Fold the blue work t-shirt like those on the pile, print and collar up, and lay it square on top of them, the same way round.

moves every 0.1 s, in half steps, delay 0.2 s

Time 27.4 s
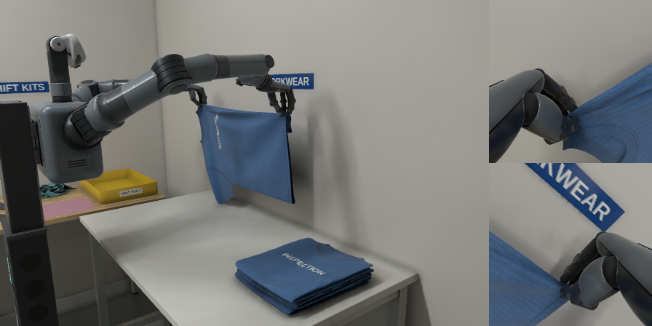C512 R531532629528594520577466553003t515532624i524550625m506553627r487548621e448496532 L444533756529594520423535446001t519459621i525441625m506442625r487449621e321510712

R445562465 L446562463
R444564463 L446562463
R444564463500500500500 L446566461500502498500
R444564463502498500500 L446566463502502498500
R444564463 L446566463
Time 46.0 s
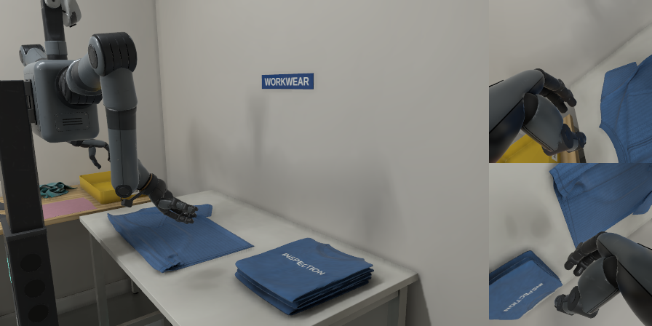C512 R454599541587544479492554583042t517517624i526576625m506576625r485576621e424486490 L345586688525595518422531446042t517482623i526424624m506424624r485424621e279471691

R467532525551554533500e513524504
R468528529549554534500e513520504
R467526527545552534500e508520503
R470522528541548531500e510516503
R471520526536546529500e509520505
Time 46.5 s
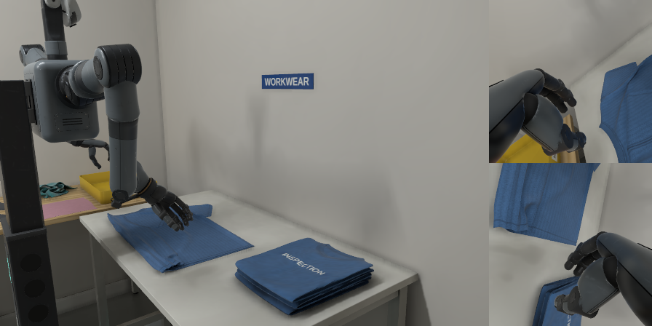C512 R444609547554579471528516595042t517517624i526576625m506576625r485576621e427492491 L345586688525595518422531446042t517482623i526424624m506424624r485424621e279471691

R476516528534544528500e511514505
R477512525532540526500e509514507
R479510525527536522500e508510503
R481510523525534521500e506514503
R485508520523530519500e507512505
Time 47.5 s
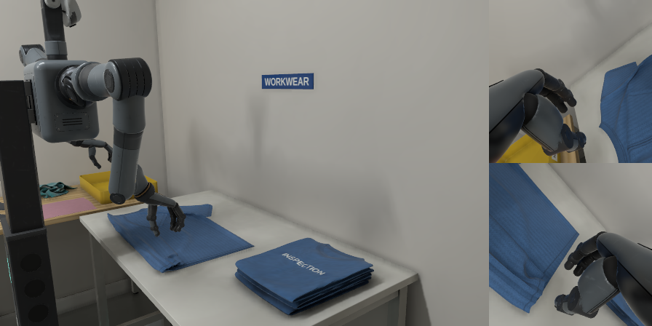C512 R432615560504600496579499562042t517517624i526576625m506576625r485576621e431499493 L345586688525595518422531446042t517482623i526424624m506424624r485424621e279471691

R497500505505508505500
R498500502
hold
hold
L502518498496500503500
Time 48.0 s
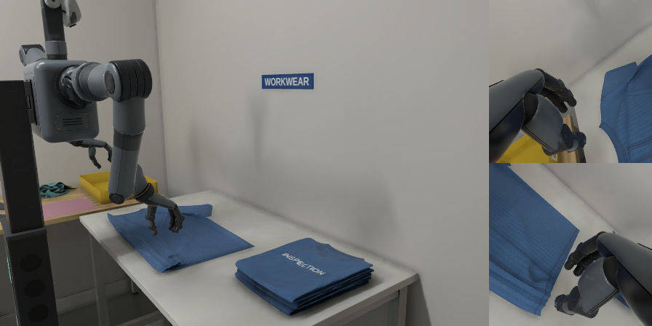C512 R431615561500600500582500557042t517517624i526576625m506576625r485576621e431499493 L345586688525595518422531446042t517482623i526424624m506424624r485424621e279471691

L501538496495500507500
L501552494493500511500
R500500502 L499560494491500511500
L499568492490500514500
L499572490490500514500
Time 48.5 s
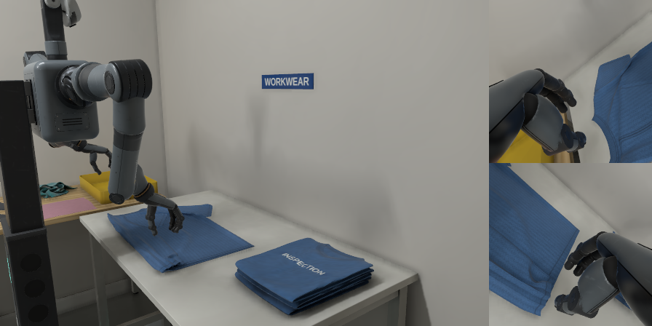C512 R431615561500600500582500557042t517517624i526576625m506576625r485576621e431499493 L346596686519597513420523445042t517482623i526424624m506424624r485424621e280480697

L501574490490500514500
L501574492490500514500
L501570492490500514500
L501564492492500513500
L501554492493500511500
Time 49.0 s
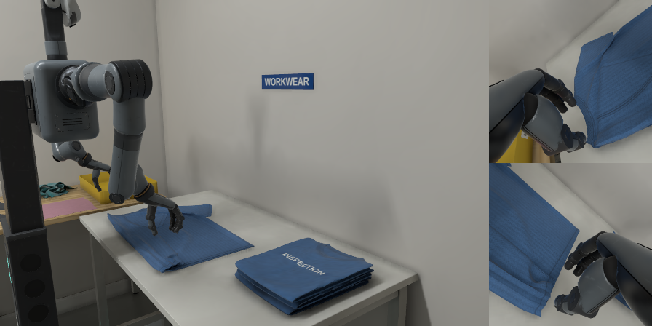C512 R431615561500600500582500557042t517517624i526576625m506576625r485576621e431499493 L345616684506600504418508444042t517482623i526424624m506424624r485424621e285497703

L499544494493500509500
L499526496
hold
hold
hold
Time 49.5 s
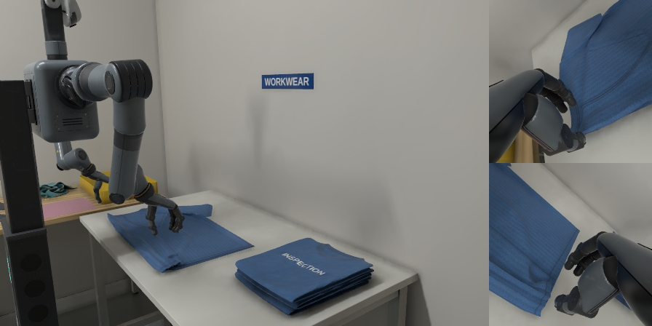C512 R431615561500600500582500557042t517517624i526576625m506576625r485576621e431499493 L345625682500600500418500443042t517482623i526424624m506424624r485424621e287505705

hold
R497524505502500500500 L495514507e511508505
R495550509e519552518 L489530512
R499566506e522564525 L491540509
R501572504 L496544503
R500574500 L500544500
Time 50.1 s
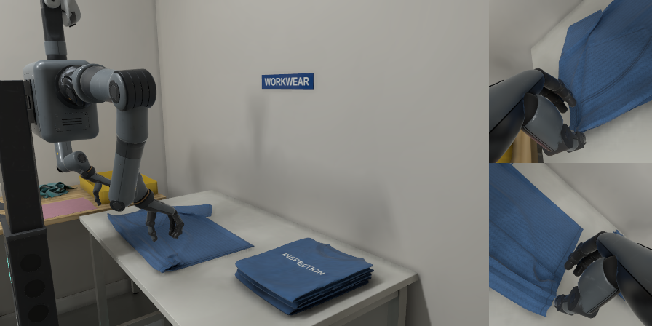C512 R431624562500600501582500557042t517517624i526576625m506576625r485576621e434508496 L344631684500600500417500444042t517482623i526424624m506424624r485424621e289508706

R498570498 L500540500
R498558500 L498536500
R498546500 L498532500
R500532500 L500524500
R500524500 L500518500
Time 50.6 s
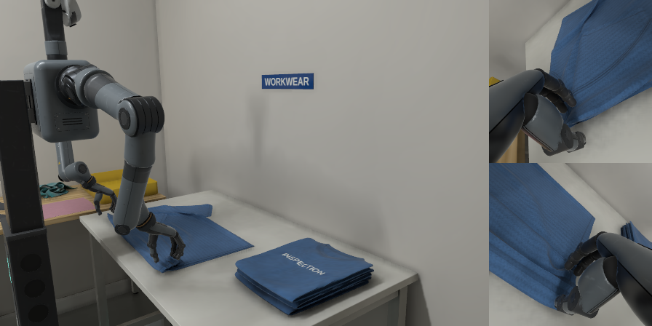C512 R430641562500600501583500557042t517517624i526576625m506576625r485576621e435522501 L344641684500600500417500444042t517482623i526424624m506424624r485424621e292518706

R502516500 L498512500
R500508500 L498508500
R500504498 L500504500
hold
hold
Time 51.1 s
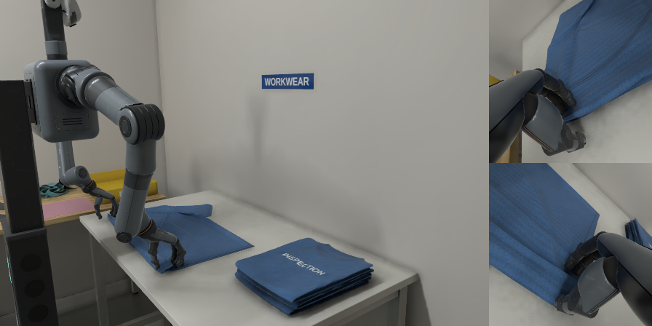C512 R430645562500600500583500556042t517517624i526576625m506576625r485576621e434526502 L344644684500600500417500444042t517482623i526424624m506424624r485424621e293521705

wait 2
Rm500499500
Rt500506500i500495500m500495500r500495500 Lt500495500i500504500m500504500r500505500
hold
Ri500495500m500495500 Lt500495500i500504500m500504500r500505500
Rt500505500i500495500m500495500r500495500 Lt500496500i500504500m500504500r500505500
Rt500504500i500495500m500495500r500495500 Lt500497500i500504500m500504500r500505500
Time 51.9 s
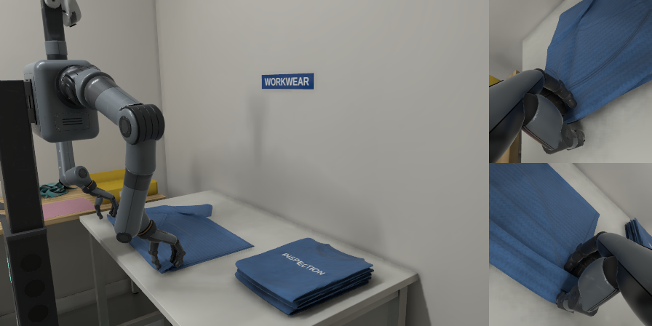C512 R431645562500600500583500556032t517522624i526571625m506572625r485572621e434526502 L344644684500600500417500444034t517478623i526428624m506427624r485429621e293520705

Rt500504500i500495500m500495500 Lt500497500i500504500m500504500r500505500
Rt500505500i499495500m500495500r500495500 Lt500497500i500504500m500504500r500505500
Ri500495500m500495500r500495500 Lt500496500i500504500m500504500r500505500
Rt500505500i499495500m500495500 Lt500496500i500504500m500504500r500505500
Rt500505500i499494500m500494500r500495500 Lt500496500i500504500m500504500r500505500
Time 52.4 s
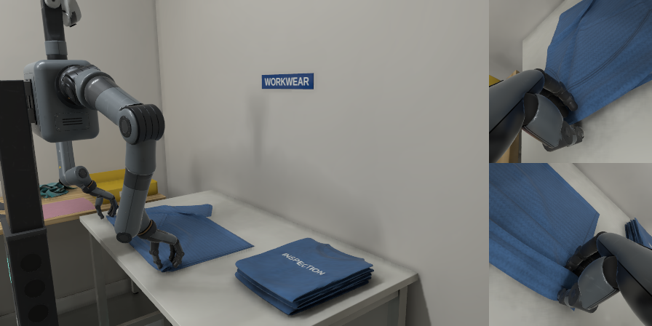C512 R431645562500600500583500556019t517528624i525564625m506565625r486565621e434526502 L344644684500600500417500444023t517473623i525433624m506433624r486436621e293520705

Rt500505500i499494500m500494500r500495500 Lt500496500i500504500m500504500r500505500
Rt500506500i499494500m500494500r500495500 Lt500496500i500504500m500504500r500505500
R500500500t500506500i499493500m500494500r500495500 Lt500496500i500504500m500504500r500505500
Rt500506499i499493499m500494499r500495500 Lt500496500i500504500m500504500r500505500
Rt500507499i499492499m500493499r500495500 Lt500496500i500505500m500504500r500505500
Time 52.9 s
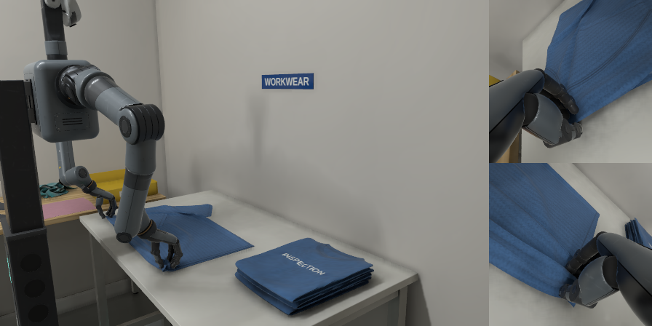C512 R431645562500600500583500556006t517534624i524556626m506557625r486557621e434526502 L344644684500600500417500444012t517468623i525439625m506439624r487444621e293520705

Rt500508499i499493498m500493499r500495500 Lt500496500i500505500m500504500r500505500
Rt500503499m500493499r500495500 Lt500496500i500505500m500504500r500505500
Rt501509497m500496498r500494500 Lt500496500i500505500m500505500r500504500
Rt502522492i499488495m500493496 Lt500496500i500505500m500505500
Rt504532487i499482493m500491495 Lt500496500i500505499m500505500
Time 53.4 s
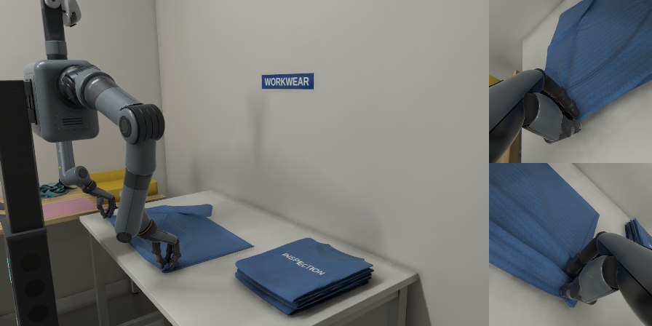C512 R431645562500600500583500556002t516534625i524552625m506552626r487550621e434525502 L344644684500600500417500444000t517462623i524446625m506445624r487451621e293520705

Rt505535484i498480491m500490494 Lt500495500i500505499m500505500
Rt505534485 Lt500495500m500504500
Lt500493500
Lt502487495i499508497m500504498
Lt503475490i499515494m500508496
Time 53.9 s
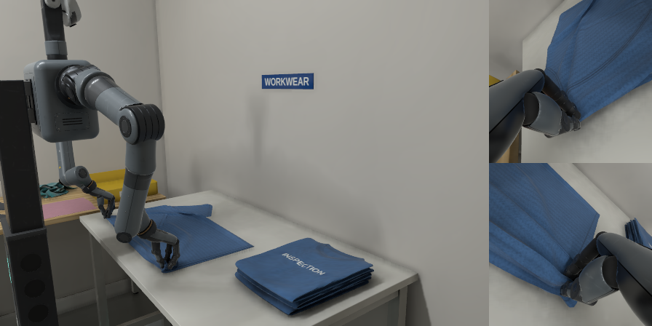C512 R431645562500600500583500556000t516536624i524552625m506553625r487548621e434525502 L344644684500600500417500444000t516460625i524449625m506451625r487452621e293520705

Lt505467483i498521490m500511494
hold
hold
L502496500502500500500t505475488i499515493m500507496r500498500
L504490499t503495496i500500499m500495499r499489501
L508488499t501519500i502483501m500477502r498478502
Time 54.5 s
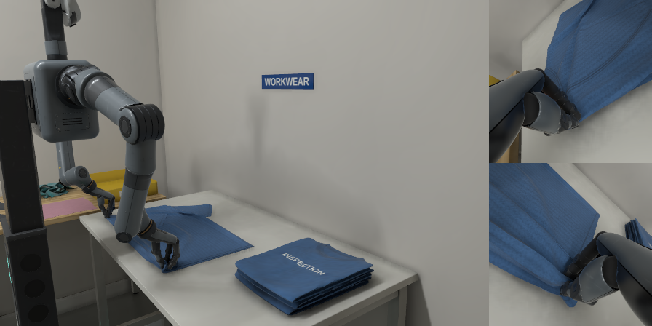C512 R430645562500600500583500556000t516536624i524552625m506553625r487548621e434525502 L344644684500600500417500444000t515456624i524450625m506451625r487452621e293520705

L512490498t501523501i502476500m500478500r498478500
L514494498t501521502m500479500
L514496498t500515500i501487499m500489498r499493498
L514496498r499493499
L514498500
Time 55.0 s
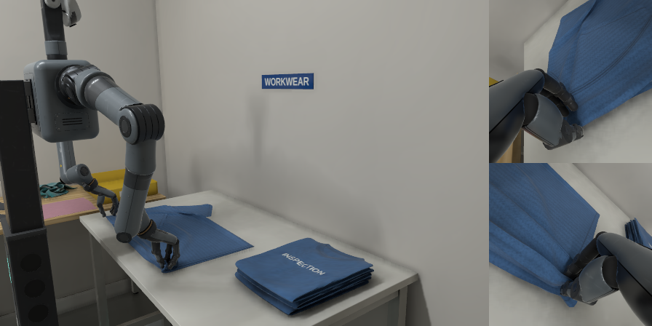C512 R431645562500600500583500556000t516536624i524552625m506553625r487548621e434525502 L346642684500600500417500444033t517477624i526427625m506427625r485429621e293520706

L514500500i500499500
L512502500r500499500
L510504499t500501500
L508504499
L506506501
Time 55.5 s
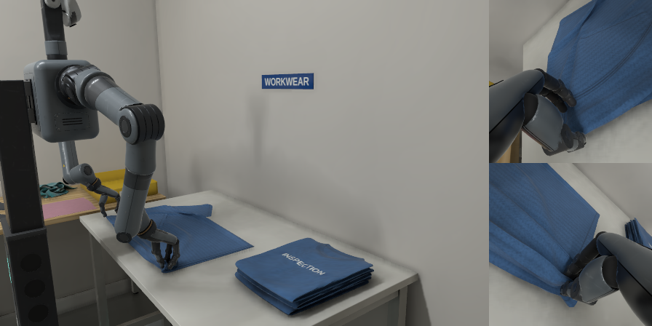C512 R431645562500600500583500556000t516536624i524552625m506553625r487548621e434525502 L350642683500600500417500444043t517483623i526424625m506423624r485423621e294521706

L504506501
L502508502
L500508500
L500508500
L500506500
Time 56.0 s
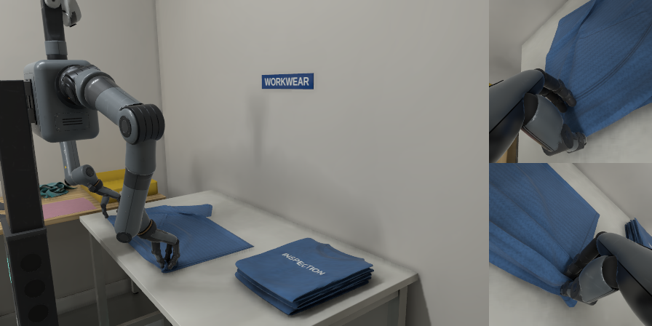C512 R431645562500600500583500556000t516536624i524552625m506553625r487548621e434525502 L351644684500600500417500444043t516483623i526424625m506423624r485423621e295522706

L500506500
hold
L500502500
hold
hold
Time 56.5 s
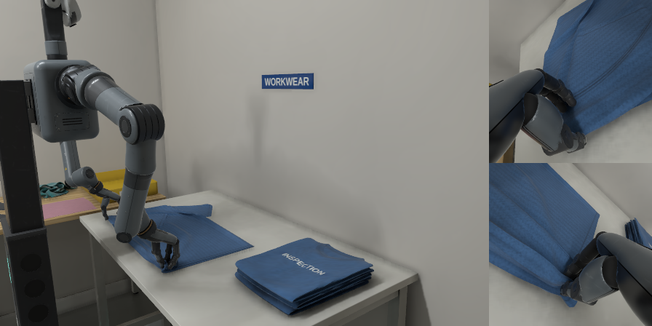C512 R431645562500600500583500556000t516536624i524552625m506553625r487548621e434525502 L351645684500600500417500444043t516483623i526424625m506423624r485423621e295524705

hold
L502502502500498502500
L505502505
L507502505
hold
hold
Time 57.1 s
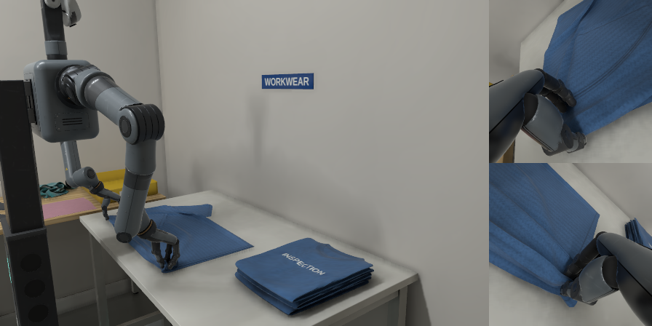C512 R431645562500600500583500556000t516536624i524552625m506553625r487548621e434525502 L352646684499600501418500443043t516483623i526424625m506423624r485423621e296524705

L500502500i500499500
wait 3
Lt500497500i500502500m500502500r500503500
Lt500495500i500504500m500504500r500505500
Li500505500m500504500
Lt500496500i500505500m500504500r500505500
L500500500498500500500t500496500i500505500m500504500r500505500
Li500505500m500504500
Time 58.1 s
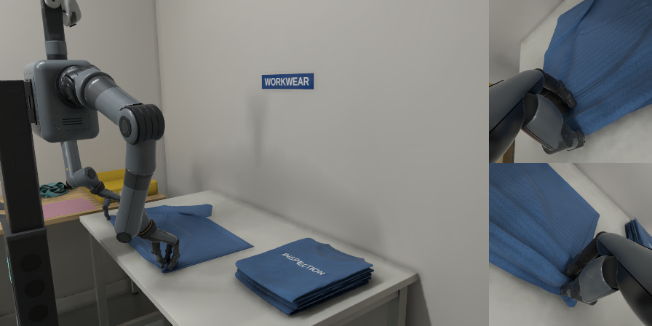C512 R431645562500600500583500556000t516536624i524552625m506553625r487548621e434525502 L352646684500600501418500443035t517479623i526428625m506427624r485427621e296524705

Lt500496500i500505500m500504500r500505500
Lt500496500i500505500m500504500r500505500
Lt500496500i500505500m500504500
Lt500496500i499506500m500504500r500505500
Lt500496500i499506500m500504501r500504500
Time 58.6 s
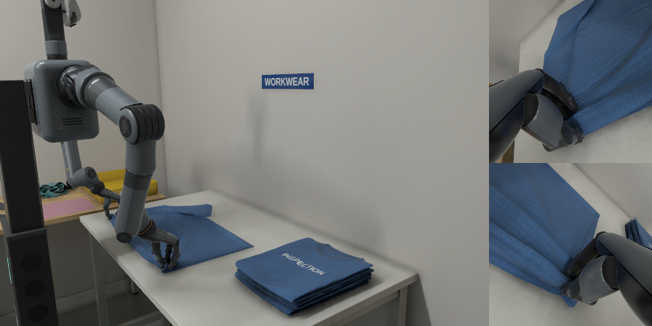C512 R431645562500600500583500556000t516536624i524552625m506553625r487548621e434525502 L352646684500600500418500443024t517474624i525434625m506432624r486435621e296524705

Lt500496500i499506500m500504501r500505500
L498502500t500495500i499507499m500505500r500505500
Lt500495500i499507500m500506500r500505500
Lt500495500i499507500m500506500r500505500
Lt500494500i499507500m500506500r500505500
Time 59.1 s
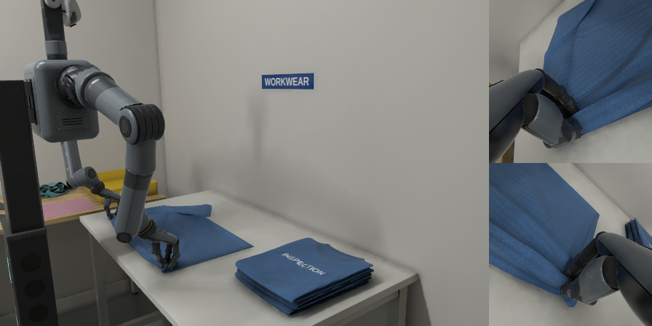C512 R431645562500600500583500556000t516536624i524552625m506553625r487548621e434525502 L352646684500600500418500443013t517469624i525441625m506439625r486442621e296524705

Lt500494499i499509498m500506499r500505500
Lt500493499i499509497m500506499r500505500
Lt500496499i500505498m500506499r500505500
Lt500497499m500506500r500504500
Li500503499m500506499
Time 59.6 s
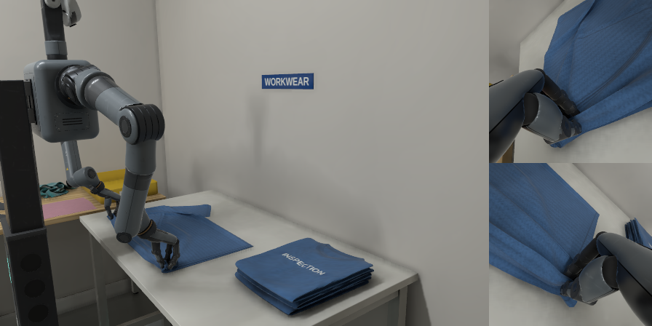C512 R431645562500600500583500556000t516536624i524552625m506553625r487548621e434525502 L352646684500600500418500443003t516466624i524446626m506446625r487449621e296524705

Lt501490497i499507498m500503498
Lt503478493i499513495m500505496
Lt504468487i498518492m500508495
Lt504467486i498520491m500509495
hold
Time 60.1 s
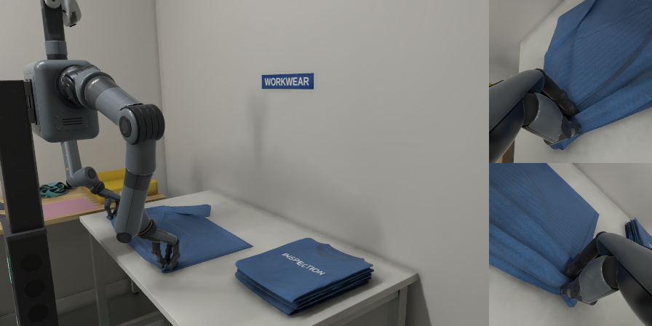C512 R431645562500600500583500556000t516536624i524552625m506553625r487548621e434525502 L352646684500600500418500443001t516465624i524447625m506448625r487452621e296524705

L500502500t505468486
Lm500510495
Lt505468485
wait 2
R498494500 L498494500e505494503
R498486498 L498488500502502500500
R497480496 L496480501
R495476497e503480494 L492474499
R493472495e506478497 L491470495
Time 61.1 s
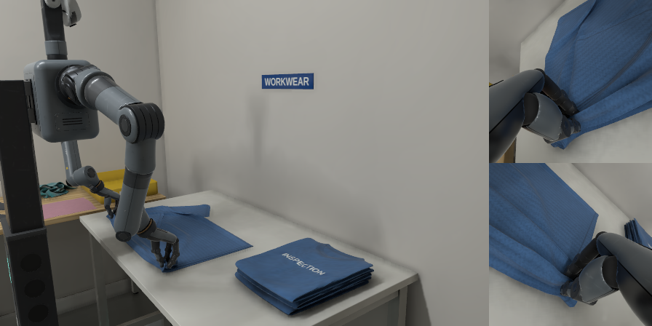C512 R430643562500600500583500556000t516536624i524552625m506553625r487548621e434523501 L352644684500600501418500443000t516464624i524447626m506447625r487452621e296522706

R491472493e499478490 L489470495
R491478491e496480488 L489474495
R489484491 L489478495
R493490495 L494488497
L498496498
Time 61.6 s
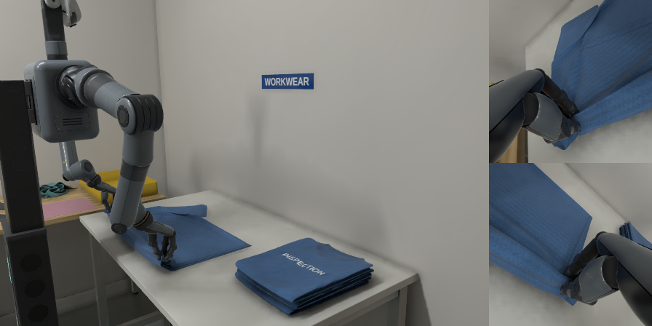C512 R428637560500600500582500557000t516536624i524552625m506553625r487548621e434518499 L349637683500600501418500443000t516464624i524447626m506447625r487452621e292515706

L500500500
hold
hold
hold
hold
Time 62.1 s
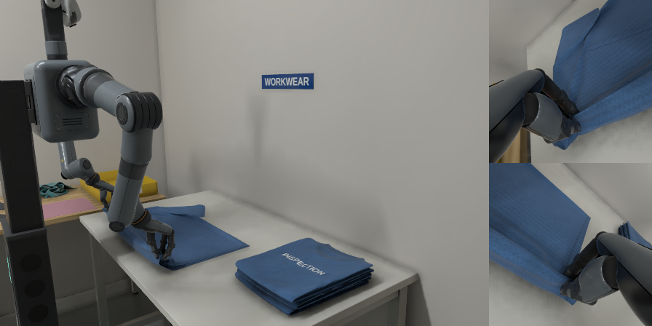C512 R428636560500600500582500557000t516536624i524552625m506553625r487548621e434518499 L348636683500600501418500443000t516464624i524447626m506447625r487452621e292515706

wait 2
R506490503 L503488506498500498500
R513478506498498500500 L510478511
R522466513 L516468516
R529460520 L525460517
R534454524 L529454520
